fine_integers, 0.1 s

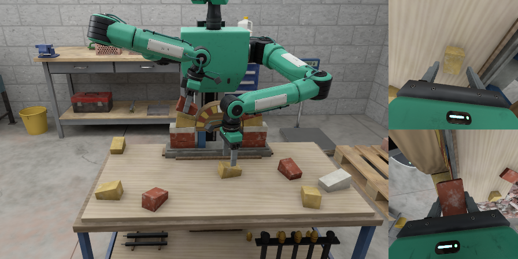R 427 -144 246, 0 -28 -96, 100 0 1, 52. L 576 19 93, 1 1 -100, -98 -22 -1, 70. Base. Camera 1513 -155 661, -90 4 -43, 4 100 0
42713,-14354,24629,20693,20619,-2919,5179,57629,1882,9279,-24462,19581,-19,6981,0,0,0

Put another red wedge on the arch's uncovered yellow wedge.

40264,-14380,23954,20825,20568,-2986,4163,57634,1902,9230,-24465,19585,-24,6981,0,2,4
